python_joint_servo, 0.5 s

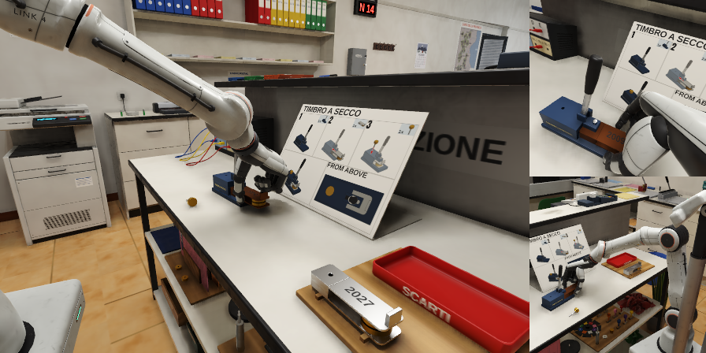R joints -12 9 111 34 34 -40, 615 237 34, -10 33 -94, 96 29 0, 35, tips 22 28 176, 22 106 178, 9 61 105, -14 57 94, -30 55 85. Torso joints 294. Base. Camera 363 -492 323, 35 89 -29, 93 -37 -1
arm.servo_j([-0.203, 0.160, 1.944, 0.597, 0.587, -0.690])
arm.gripper.move(0.035)
arm.move_thumb(0.022, 0.028, 0.176)
arm.move_index(0.022, 0.106, 0.178)
arm.move_middle(0.009, 0.061, 0.105)
arm.move_ring(-0.014, 0.057, 0.094)
arm.move_little(-0.030, 0.055, 0.085)
torso.move(0.294)
base.move(0.000, 0.000, 0.000)

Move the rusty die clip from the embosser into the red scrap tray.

arm.servo_j([-0.202, 0.158, 1.950, 0.596, 0.578, -0.680])
arm.gripper.move(0.027)
arm.move_thumb(0.022, 0.033, 0.176)
arm.move_index(0.022, 0.100, 0.178)
arm.move_middle(0.009, 0.062, 0.106)
arm.move_ring(-0.014, 0.056, 0.094)
arm.move_little(-0.030, 0.055, 0.084)
